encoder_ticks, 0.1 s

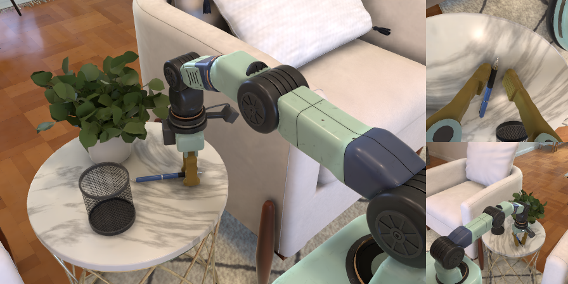R joints 0 77 37 0 66 -60, 474 -1 490, 0 0 -100, -87 50 0, 20. Torso joints 375. Camera -52 358 1104, 60 -47 -65, -62 -78 -1
2050,2920,2470,2049,2804,1361,20,375

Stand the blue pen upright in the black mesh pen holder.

2050,2942,2441,2049,2810,1361,11,375
